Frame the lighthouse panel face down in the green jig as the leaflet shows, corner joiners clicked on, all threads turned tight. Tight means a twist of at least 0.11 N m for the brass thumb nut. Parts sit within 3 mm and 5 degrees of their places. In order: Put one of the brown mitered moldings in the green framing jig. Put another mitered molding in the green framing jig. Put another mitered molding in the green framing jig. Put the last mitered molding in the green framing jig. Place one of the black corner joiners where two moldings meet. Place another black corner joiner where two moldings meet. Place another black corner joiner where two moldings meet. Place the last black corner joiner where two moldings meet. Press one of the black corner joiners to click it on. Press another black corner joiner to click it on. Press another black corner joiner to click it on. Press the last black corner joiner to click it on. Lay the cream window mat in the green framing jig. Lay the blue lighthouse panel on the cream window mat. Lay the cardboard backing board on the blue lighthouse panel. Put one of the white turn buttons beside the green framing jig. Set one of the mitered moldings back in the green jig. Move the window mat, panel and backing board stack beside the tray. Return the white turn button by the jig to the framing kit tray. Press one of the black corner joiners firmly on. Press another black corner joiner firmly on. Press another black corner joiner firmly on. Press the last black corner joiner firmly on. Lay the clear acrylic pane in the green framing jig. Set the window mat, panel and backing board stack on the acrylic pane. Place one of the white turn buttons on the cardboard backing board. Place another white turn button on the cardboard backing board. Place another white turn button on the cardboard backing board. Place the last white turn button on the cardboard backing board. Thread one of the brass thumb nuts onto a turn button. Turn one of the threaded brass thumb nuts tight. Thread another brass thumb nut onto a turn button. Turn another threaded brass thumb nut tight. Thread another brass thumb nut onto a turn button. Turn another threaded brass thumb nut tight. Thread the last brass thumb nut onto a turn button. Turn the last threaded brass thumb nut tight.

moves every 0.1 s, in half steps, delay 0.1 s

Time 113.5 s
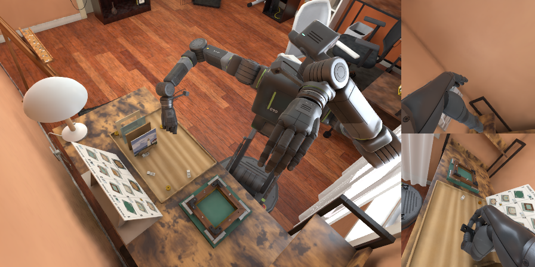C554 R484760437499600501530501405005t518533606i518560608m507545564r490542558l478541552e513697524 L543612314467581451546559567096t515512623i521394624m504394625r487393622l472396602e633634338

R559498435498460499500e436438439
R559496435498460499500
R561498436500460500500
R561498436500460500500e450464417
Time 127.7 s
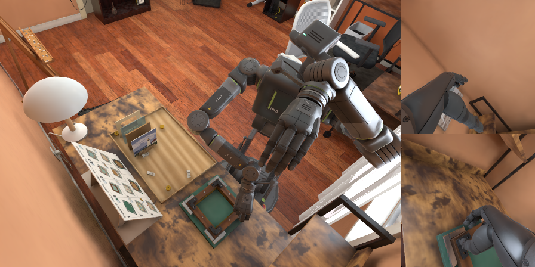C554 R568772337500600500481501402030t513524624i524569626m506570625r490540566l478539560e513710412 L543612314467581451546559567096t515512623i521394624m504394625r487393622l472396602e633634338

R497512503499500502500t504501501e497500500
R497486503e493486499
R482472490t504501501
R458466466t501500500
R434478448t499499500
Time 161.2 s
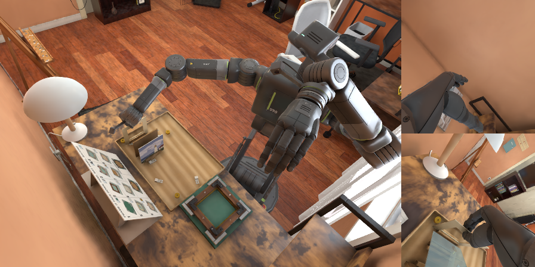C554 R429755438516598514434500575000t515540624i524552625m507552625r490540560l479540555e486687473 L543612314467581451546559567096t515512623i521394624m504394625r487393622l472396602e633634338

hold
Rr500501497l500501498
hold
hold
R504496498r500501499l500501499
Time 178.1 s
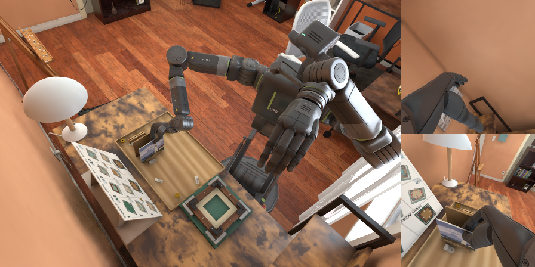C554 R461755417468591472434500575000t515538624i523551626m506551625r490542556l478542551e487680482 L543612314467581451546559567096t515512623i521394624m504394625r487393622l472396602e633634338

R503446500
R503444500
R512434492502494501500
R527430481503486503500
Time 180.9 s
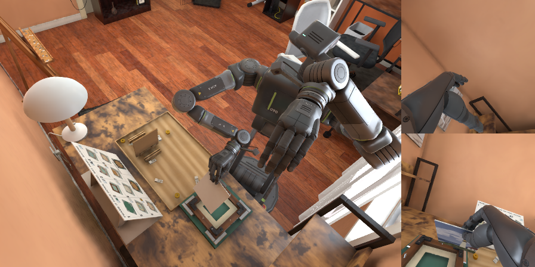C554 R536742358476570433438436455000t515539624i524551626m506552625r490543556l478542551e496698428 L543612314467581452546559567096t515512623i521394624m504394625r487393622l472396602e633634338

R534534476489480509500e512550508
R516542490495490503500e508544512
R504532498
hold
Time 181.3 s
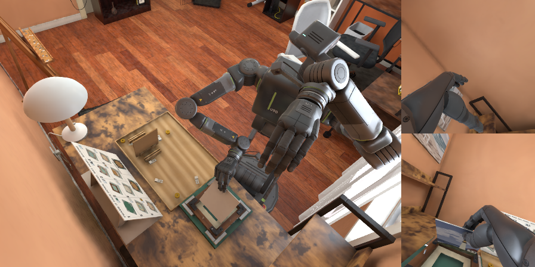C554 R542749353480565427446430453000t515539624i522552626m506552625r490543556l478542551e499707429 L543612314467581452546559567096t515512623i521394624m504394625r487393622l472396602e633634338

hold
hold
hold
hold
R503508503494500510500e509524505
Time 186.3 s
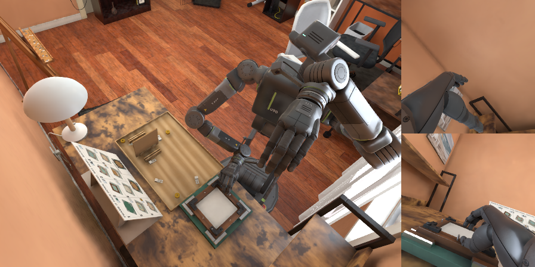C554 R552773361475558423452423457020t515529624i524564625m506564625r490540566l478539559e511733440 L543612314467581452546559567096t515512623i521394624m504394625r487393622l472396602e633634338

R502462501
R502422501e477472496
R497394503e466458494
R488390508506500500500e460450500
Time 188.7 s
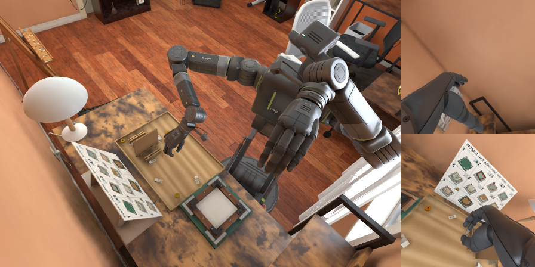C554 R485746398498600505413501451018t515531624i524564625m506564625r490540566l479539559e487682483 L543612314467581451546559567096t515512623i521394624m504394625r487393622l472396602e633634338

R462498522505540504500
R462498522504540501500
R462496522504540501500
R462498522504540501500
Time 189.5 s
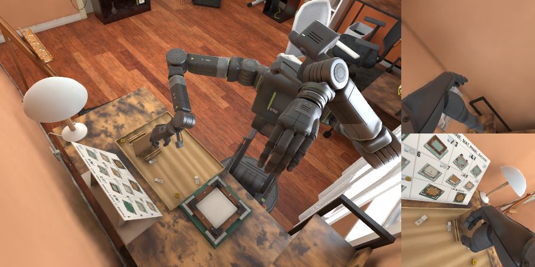C554 R469746407501599511400501505018t515531624i524564625m506564625r490540566l479539559e486683477 L543612314467581451546559567096t515512623i521394624m504394625r487393622l472396602e633634338

R462498522504540501500
R462496522506540500500
R462498522504540498500
R461498524504540498500
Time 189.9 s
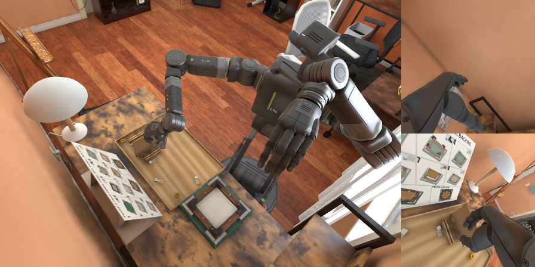C554 R461746411505599514405500532018t515531624i524564625m506564625r490540566l479539559e486682474 L543612314467581451546559567096t515512623i521394624m504394625r487393622l472396602e633634338

R461498524504540498500
R462496522504540498500
R462496522504540498500
R461498524504538498500
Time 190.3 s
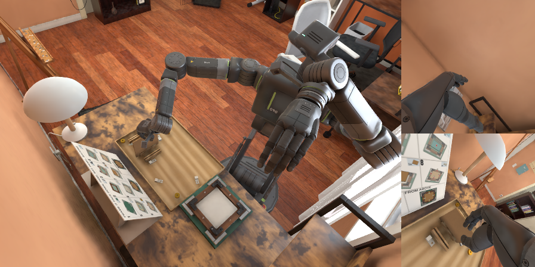C554 R453746416511598514418501557018t515531624i524564625m506564625r490540566l479539559e485683470 L543612314467581451546559567096t515512623i521394624m504394625r487393622l472396602e633634338

R463498521504534498500
R471496518504530498500
R485496511501518498500
hold
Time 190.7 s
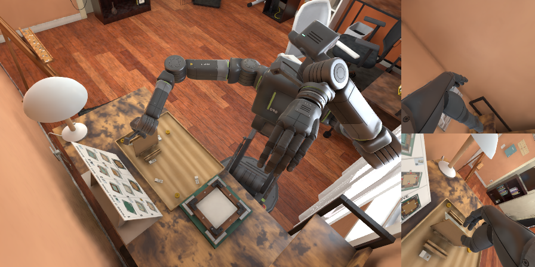C554 R446746420515598514432500573018t515531624i524564625m506564625r490540566l479539559e485684466 L543612314467581451546559567096t515512623i521394624m504394625r487393622l472396602e633634338

hold
hold
hold
R501510498
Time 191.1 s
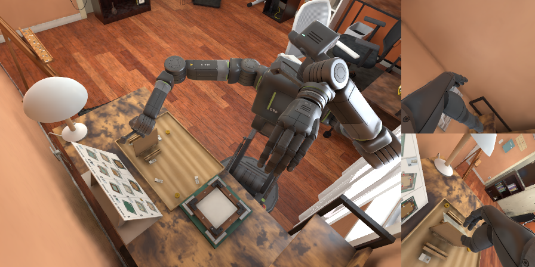C554 R445746420516598513434501575018t515531624i524564625m506564625r490540566l479539559e485684466 L543612314467581451546559567096t515512623i521394624m504394625r487393622l472396602e633634338

R503522497
R504526498e499504489
R503524500
R503524500
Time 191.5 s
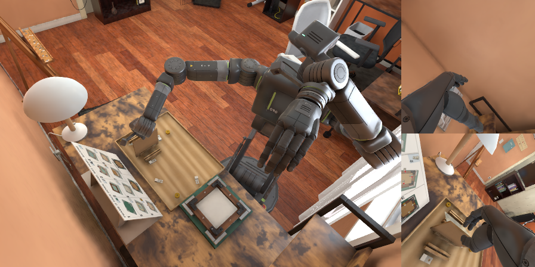C554 R445750420516598514434501575018t515531624i524564625m506564625r490540566l479539559e485685465 L543612314467581451546559567096t515512623i521394624m504394625r487393622l472396602e633634338

R504524501
R504514501
R502502501
hold
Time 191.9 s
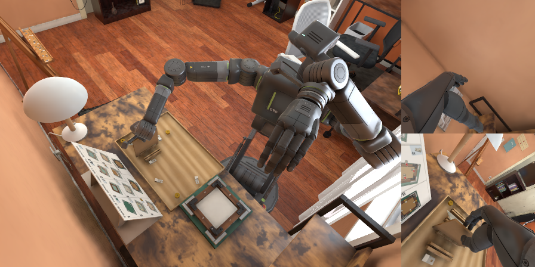C554 R446755420516598513434501575018t515531624i524564625m506564625r490540566l479539559e485686464 L543612314467581452546559567096t515512623i521394624m504394625r487393622l472396602e633634338

Rt500502500i500498500m500498500
Rt500504500i500496500m500496500
Ri500496500m500496500
Rt500503500i500495500m500495500
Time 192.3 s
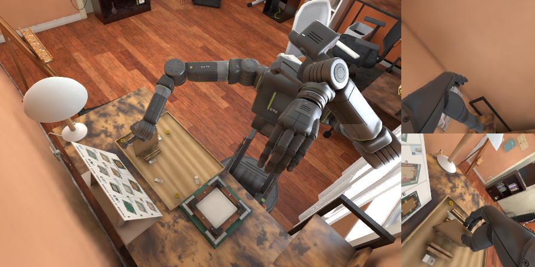C554 R445755420516598513434501575011t515534624i524560625m506560625r490540566l479539559e485686464 L543612314467581452546559567096t515512623i521394624m504394625r487393622l472396602e633634338

Rt500503500i500495500m500495500
Rt500503500i500495500m500495500
Rt500503500i500495500m500495500
Rt500499500i500495500m500495500
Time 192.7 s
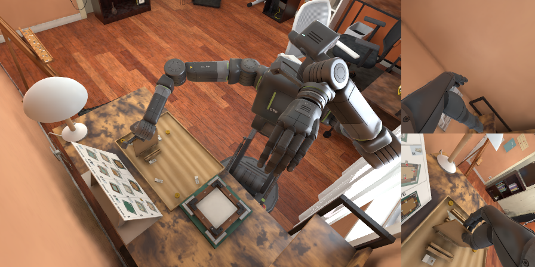C554 R445755420516598513434501575004t515536624i524555626m506555626r490540566l479539559e485686464 L543612314467581452546559567096t515512623i521394624m504394625r487393622l472396602e633634338

Rt500504499i499498499m500499499r500500499
Rt501514495i499496497m500496497r500500497l500501498
Rt502522492i498493496m499493495l501500497
Ri498491496m499492495r500500497l501501497
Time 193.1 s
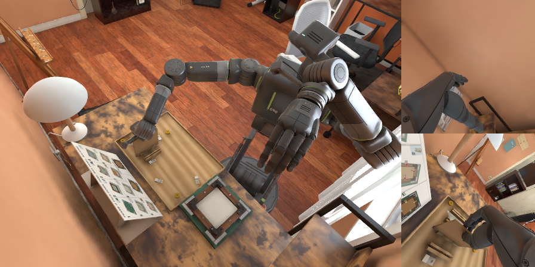C554 R445755420516598513434501575001t515538624i524554625m506554625r490540564l479539557e485686464 L543612314467581452546559567096t515512623i521394624m504394625r487393622l472396602e633634338

Rm499491495r500500497l501501498
Rr500500497l501501498
Rr500500497l500500498
Rr500500497l500500498
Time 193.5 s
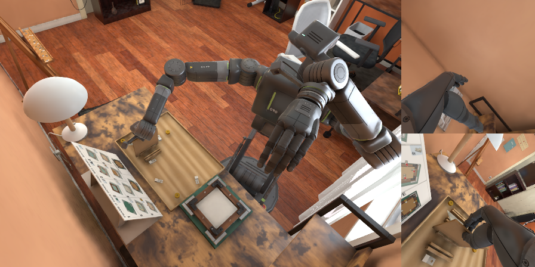C554 R445755420516598513434501575001t515538624i524554625m506554625r490540561l479540555e485686464 L543612314467581452546559567096t515512623i521394624m504394625r487393622l472396602e633634338

hold
Rr500501498l500501498
R503486500
R503468500
R502452501r499501499l500501499
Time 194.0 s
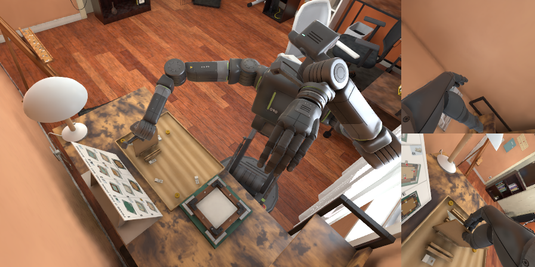C554 R445753420516598513434501575001t515538624i524554625m506554625r490541558l479541552e485685465 L543612314467581452546559567096t515512623i521394624m504394625r487393622l472396602e633634338

R503446503
R511438494
R524428481497500497500r500501499
R547436461492500493500e499474489
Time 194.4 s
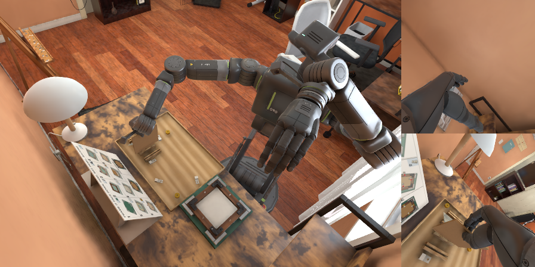C554 R446743419516598513434501575001t515538624i524554625m506554625r490542557l478542551e485682466 L543612314467581451546559567096t515512623i521394624m504394625r487393622l472396602e633634338

R571460443488500489500e500470479
R589478429485500487500e501464469
R593486424483500486500e502464462
R593486424483500486500e503474460
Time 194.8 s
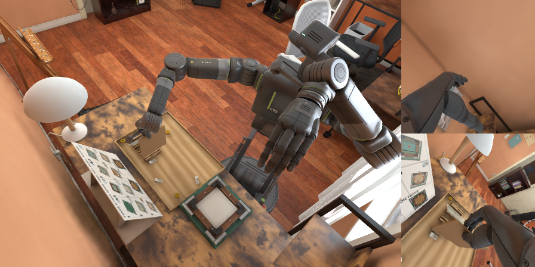C554 R460735407523597505434512574001t515538624i524554625m506554625r490542556l478542551e485675461 L543612314467581452546559567096t515512623i521394624m504394625r487393622l472396602e633634338

R594488423483500483500e504472459
R594490426483500483500e506478457
R593494424482502484500
R593500424480500483500
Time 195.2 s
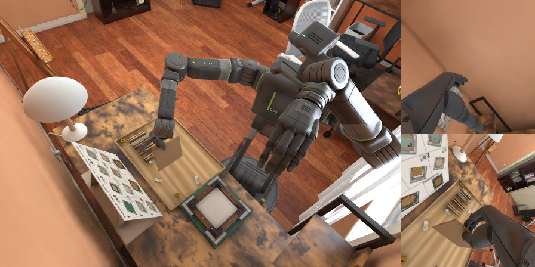C554 R479734391533594494436527572001t515538624i524554625m506554625r490542556l478542551e486671452 L543612314467581451546559567096t515512623i521394624m504394625r487393622l472396602e633634338

R593504424480500483500
R593508424479500482500
R593514424479500482500e510514455
R590518427479500482500e510516461
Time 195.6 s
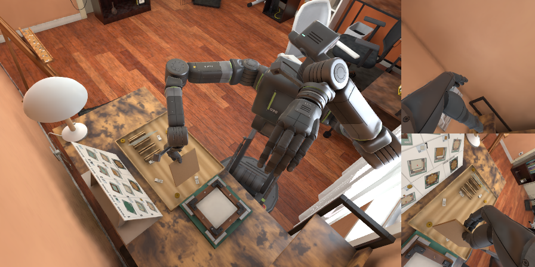C554 R495735377542589483440541568001t515538624i524554625m506554625r490542556l478542551e487673446 L543612314467581451546559567096t515512623i521394624m504394625r487393622l472396602e633634338

R590520427477500480500e511520460
R591522426477500480500e513534458
R589524426477500480500e514542459
R586526429479498482500e517540459
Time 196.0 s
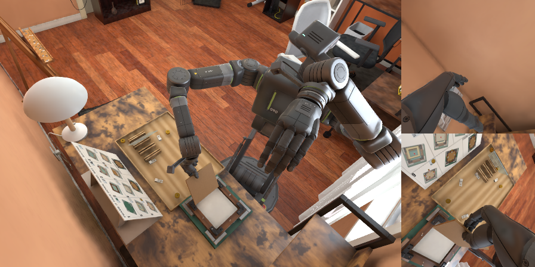C554 R513739362553580470446558561001t515538624i524554625m506554625r490542556l478542551e490678437 L543612314467581451546559567096t515512623i521394624m504394625r487393622l472396602e633634338

R579524434480498483500
R561532452485500487500
R534542474
R512540492
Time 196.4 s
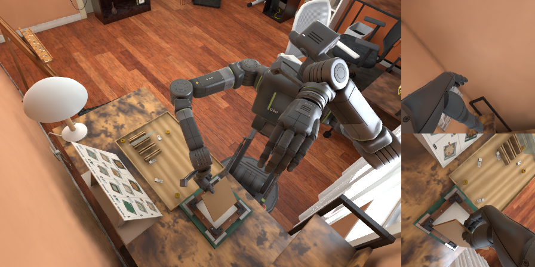C554 R530746347562568461454572552001t515538624i524554625m506554625r490542556l478542551e494687428 L543612314467581452546559567096t515512623i521394624m504394625r487393622l472396602e633634338

R502520501498500499500
R500506503
hold
hold
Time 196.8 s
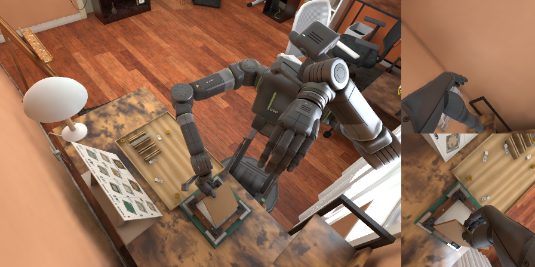C554 R530750347563567460455573551001t515538624i524554625m506554625r490542556l478542551e494688428 L543612314467581452546559567096t515512623i521394624m504394625r487393622l472396602e633634338

R500508506492500501500
R499520510487498499500
R497526513486498498500
R498524511487498497500
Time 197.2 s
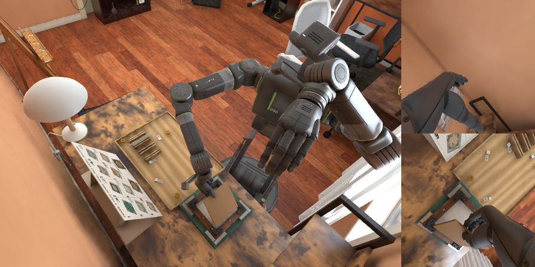C554 R530753348563565457454576547001t515538624i524554625m506554625r490542556l478542551e493691432 L543612314467581452546559567096t515512623i521394624m504394625r487393622l472396602e633634338

R501518508490500496500
R505516507493500496500
R503512503497500495500
R500512500501500493500
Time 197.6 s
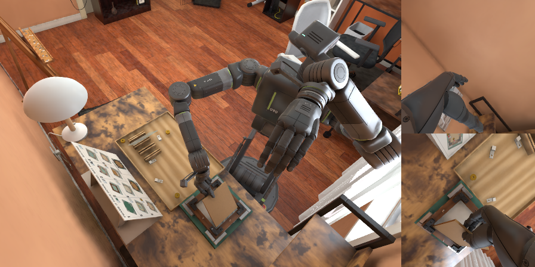C554 R530756349564561454456579542001t515538624i524554625m506554625r490542556l478542551e492693436 L543612314467581452546559567096t515512623i521394624m504394625r487393622l472396602e633634338

R497512497501500490500
R497512495501500490500
hold
hold
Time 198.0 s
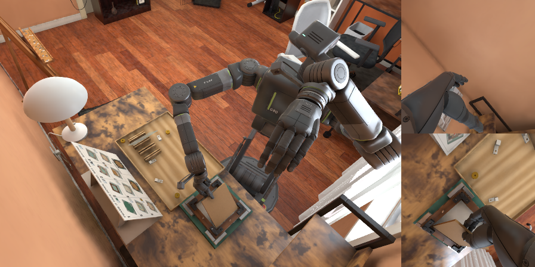C554 R529760348568556454461582542001t515538624i524554625m506554625r490542556l478542551e492696436 L543612314467581452546559567096t515512623i521394624m504394625r487393622l472396602e633634338

hold
R502498501t501515494i498493497m500494497
Rt500505498i499498499m500498499
Rt500499500i500501500m500501500
Rt500499500m500501500
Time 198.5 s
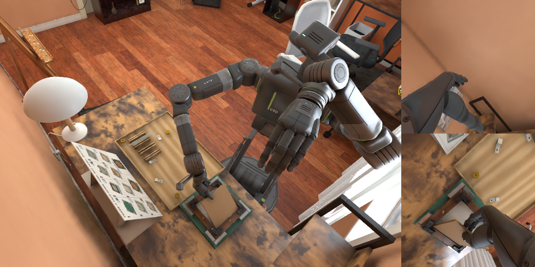C554 R529760348569556454461582543001t515538624i523554625m506554625r490542556l478542551e492696436 L543612314467581452546559567096t515512623i521394624m504394625r487393622l472396602e633634338

Rt500499500i500502500m500502500
Rt500498500i500502500m500502500
Rt500494500i500507500m500506500r500499501l500499501
Ri500507500m500507500r500497503l500500503
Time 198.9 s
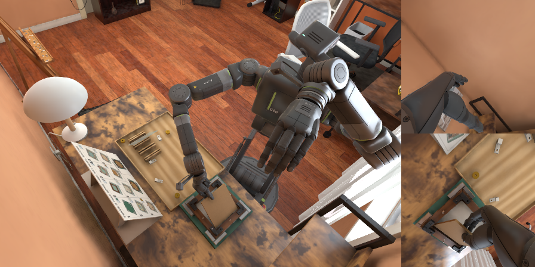C554 R529760348569556454461582543007t515535624i523558625m506557625r490542556l478542551e492696436 L543612314467581452546559567096t515512623i521394624m504394625r487393622l472396602e633634338

Rr500499506l500498505
Rt500498500m500503500r500500504l500499503
R502496501r500499503l501498504
R500488506506500505500r500500502
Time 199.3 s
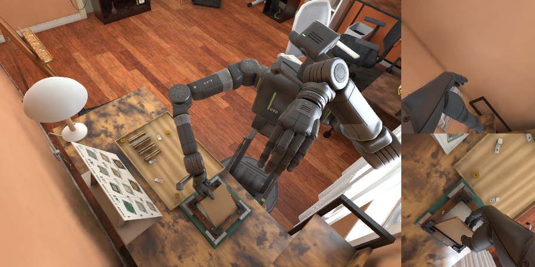C554 R529760348569556454461582543019t515530624i523564625m506564625r490540562l478540556e492696436 L543612314467581452546559567096t515512623i521394624m504394625r487393622l472396602e633634338

R498482509512502511500r500500502l501499503
R496486510515502513500r500500502e503472479
R494496510515502513500r500500502
R494512510514500512500
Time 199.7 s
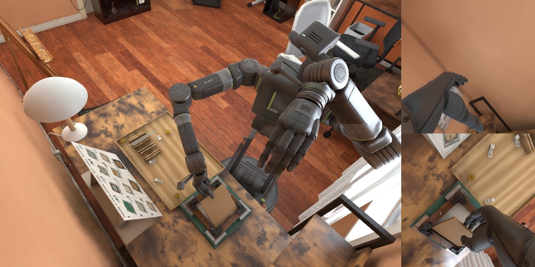C554 R528758350564564458457576549020t515530624i523564625m506564625r490540565l479539559e493692433 L543612314467581451546559567096t515512623i521394624m504394625r487393622l472396602e633634338

R494528510512500511500
R494538510511500509500r500500501
R495540509511500509500
R498538506509500508500
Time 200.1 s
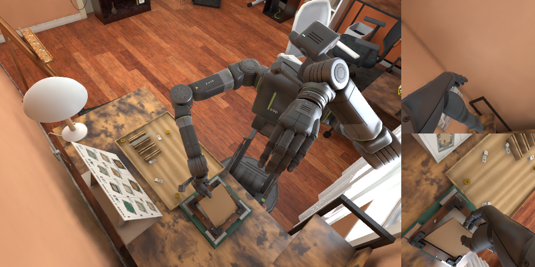C554 R526764352559572463452568555020t515530624i523564625m506564625r490540566l479539559e494693430 L543612314467581452546559567096t515512623i521394624m504394625r487393622l472396602e633634338

R499536504509500508500
R496530507508500507500
R494520513506500505500
R488510516
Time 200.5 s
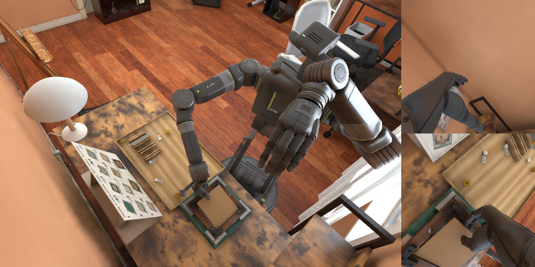C554 R525771354556576468449562559020t515530624i523564625m506565625r490540566l479539559e496696428 L543612314467581452546559567096t515512623i521394624m504394625r487393622l472396602e633634338

R487502518
R491500513
hold
hold
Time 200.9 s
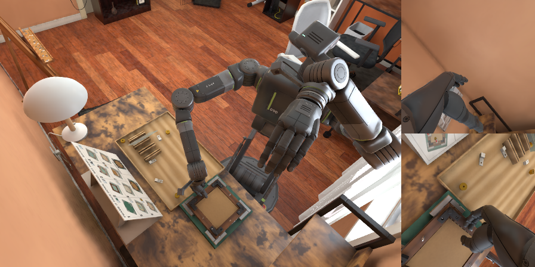C554 R522773357555577468448562559020t515530624i523564625m506564625r490540566l479539559e495696430 L543612314467581451546559567096t515512623i521394624m504394625r487393622l472396602e633634338

hold
R502468501502500504500
R497442503503500508500
R493434505507498517500e499454486
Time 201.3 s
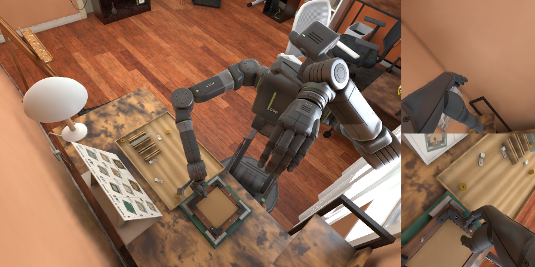C554 R522771357555578469448561560020t515530624i523564625m506565625r490540566l479539559e495695430 L543612314467581452546559567096t515512623i521394624m504394625r487393622l472396602e633634338

R491448508513498525500
R489456509515498529500
R489460509515498529500
R489464506515496526500
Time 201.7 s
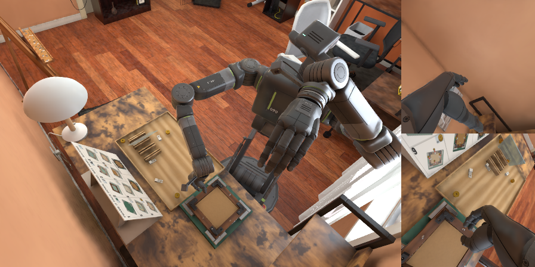C554 R519760358541588476438546563020t515530624i523564625m506564625r490540566l479539559e495685425 L543612314467581452546559567096t515512623i521394624m504394625r487393622l472396602e633634338

R492470506513498522500
R496482505
R500490503503500505500
hold
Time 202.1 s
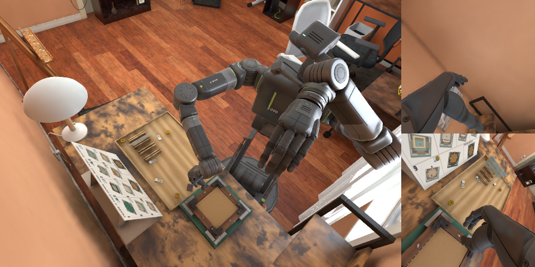C554 R517755359530594483432533566020t515530624i523564625m506564625r490540566l479539559e497682422 L543612314467581452546559567096t515512623i521394624m504394625r487393622l472396602e633634338

hold
hold
Rt500498501i500502501m500499500
Rt499490502i499512503m499493496
Rt500476502i498526502m499482477
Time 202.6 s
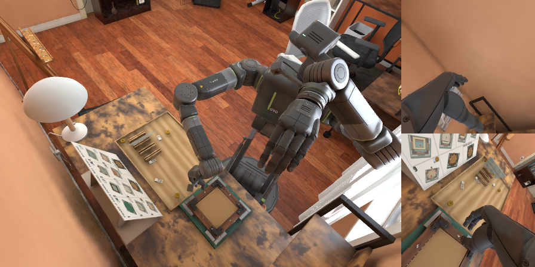C554 R517755359529594484432533566024t515526625i523569627m506562624r490540566l479539559e497682422 L543612314467581452546559567096t515512623i521394624m504394625r487393622l472396602e633634338

Rt500469500i496534499m500481461
Rt501471497i493528495m501490460
Rt501481496i494515496m501497478
Rm501498492
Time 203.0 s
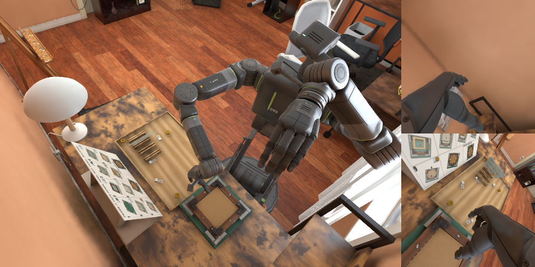C554 R517755359530594484432533566067t515492624i516605624m506543579r490540566l479539559e497682422 L543612314467581452546559567096t515512623i521394624m504394625r487393622l472396602e633634338

Rt500496499m500500496
hold
hold
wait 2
R492498503504488498500
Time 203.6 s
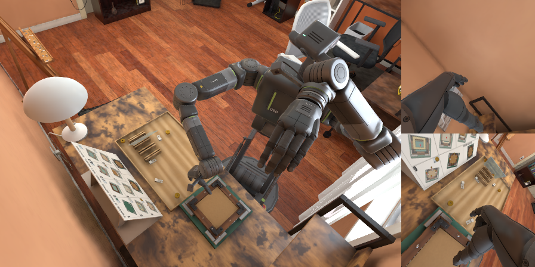C554 R517755359530594483432533566072t515488623i515606624m506543575r490540566l479539559e497682422 L543612314467581452546559567096t515512623i521394624m504394625r487393622l472396602e633634338

R482498505508476497500
R473498506513466498500
R472498508513464498500
R472498508511462499500
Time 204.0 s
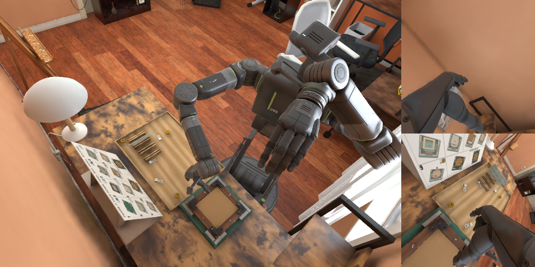C554 R514755361533594493424531557072t515488623i515606624m506543575r490540566l479539559e497681422 L543612314467581452546559567096t515512623i521394624m504394625r487393622l472396602e633634338

R472498508513462501500
R472498508514462502500e505488491
R472498508514464502500
R472496508511464502500
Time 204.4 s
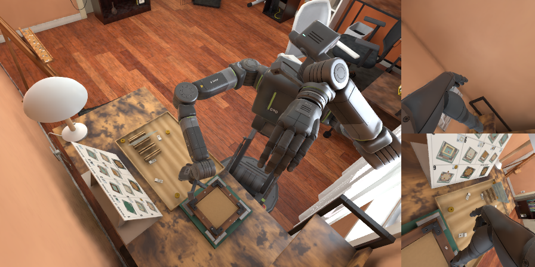C554 R508755363533594510412527538072t515488623i515606624m506543575r490540566l479539559e497680422 L543612314467581452546559567096t515512623i521394624m504394625r487393622l472396602e633634338

R475498507513462503500
R474498509513462503500
R475498507514462505500
R475498507512464505500
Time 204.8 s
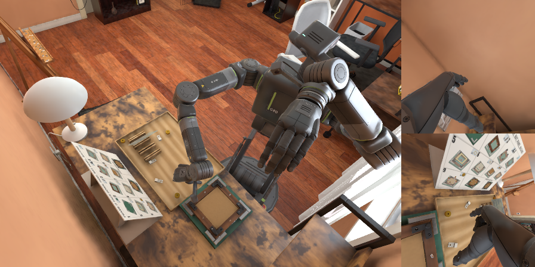C554 R502755365527592527404523516072t515488623i515606624m506543575r490540566l479539559e498679421 L543612314467581452546559567096t515512623i521394624m504394625r487393622l472396602e633634338

R476498509513462506500
R475498510512462508500
R475498510512462508500e500484500
R475500510509464508500e497488503
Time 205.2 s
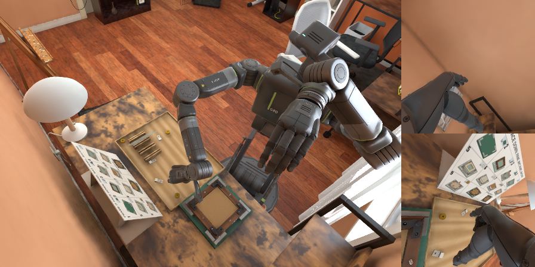C554 R495755367513590542402519490072t515488623i515606624m506543575r490540566l479539559e497677422 L543612314467581452546559567096t515512623i521394624m504394625r487393622l472396602e633634338

R476498509509464508500e495492509
R477498512511464509500e495492509
R477498512511462509500
R477500512509462511500
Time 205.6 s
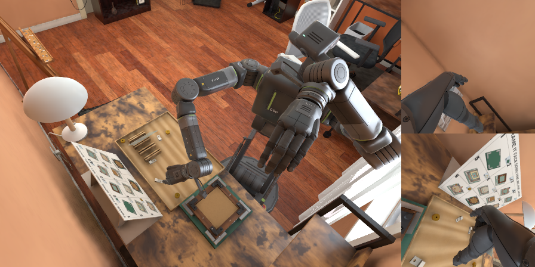C554 R489755369496586550407515466072t515488623i515606624m506543575r490540566l479539559e496675424 L543612314467581452546559567096t515512623i521394624m504394625r487393622l472396602e633634338

R478498510508462512500
R477498512508464512500
R477498512506464511500
R477498512506462511500
